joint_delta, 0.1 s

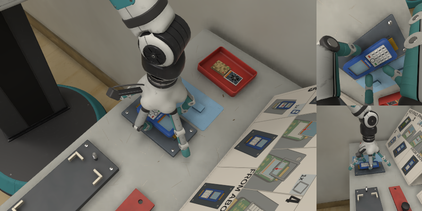R joints -27 42 100 0 38 -74, 545 252 37, 0 0 -100, -20 98 0, 60, tips 0 -38 140, 106 -34 135, 22 30 140, -23 30 140, -106 -34 135. Torso joints 758. Camera 821 29 658, -41 32 -85, 59 81 2

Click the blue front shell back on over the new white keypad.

R501493503500504492500t500499500i506498494m500500500r500499499l494498494
